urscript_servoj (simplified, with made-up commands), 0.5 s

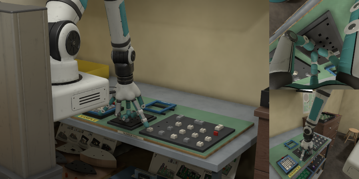R joints -18 39 123 -6 11 18, 480 135 37, 11 1 -99, 99 12 11, 17, tips 0 -14 128, 109 -36 132, 10 15 133, -10 15 133, -113 -36 129. Torso joints 743. Base. Camera -658 -990 640, 69 66 -29, 69 -72 0
servoj([-0.3203, 0.6800, 2.1508, -0.1078, 0.2001, 0.3087])
rq_move(227)
set_thumb([0.000, -0.014, 0.128])
set_index([0.109, -0.036, 0.132])
set_middle([0.010, 0.015, 0.133])
set_ring([-0.010, 0.015, 0.133])
set_little([-0.113, -0.036, 0.129])
set_torso([0.743])
set_base([0.000, 0.000, 0.0000])

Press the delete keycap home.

servoj([-0.3203, 0.7000, 2.1457, -0.1259, 0.1809, 0.3262])
rq_move(218)
set_thumb([0.000, -0.023, 0.138])
set_index([0.110, -0.036, 0.131])
set_torso([0.742])
set_base([0.000, 0.000, -0.0002])
